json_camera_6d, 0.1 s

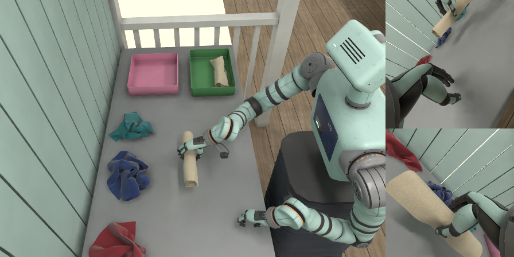R -16 109 1165, -24 63 74, -97 -14 -20, 41, tips 13 9 105, 17 62 105, 3 63 106. L 200 332 1064, -6 63 78, 97 23 -10, 27, tips 13 -20 104, 18 -59 106, 3 -60 105. Base. Camera 1067, -2 -65 -76
{"right": {"position": [-0.016, 0.109, 1.165], "rotation": [0.019, 0.762, -0.648, -0.970, -0.142, -0.196], "gripper": 0.041, "thumb": [0.013, 0.009, 0.105], "index": [0.017, 0.062, 0.105], "middle": [0.003, 0.063, 0.106]}, "left": {"position": [0.200, 0.332, 1.064], "rotation": [0.239, -0.746, 0.622, 0.969, 0.225, -0.102], "gripper": 0.027, "thumb": [0.013, -0.020, 0.104], "index": [0.018, -0.059, 0.106], "middle": [0.003, -0.060, 0.105]}, "base": [0.000, 0.000, 0.000]}

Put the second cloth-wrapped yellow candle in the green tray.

{"right": {"position": [-0.015, 0.109, 1.165], "rotation": [0.020, 0.761, -0.648, -0.970, -0.143, -0.196], "gripper": 0.027, "thumb": [0.014, 0.033, 0.101], "index": [0.018, 0.049, 0.103], "middle": [0.003, 0.055, 0.104]}, "left": {"position": [0.200, 0.332, 1.064], "rotation": [0.239, -0.745, 0.623, 0.969, 0.226, -0.102], "gripper": 0.028, "thumb": [0.013, -0.020, 0.104], "index": [0.018, -0.059, 0.105], "middle": [0.003, -0.060, 0.105]}, "base": [0.001, -0.007, 0.000]}
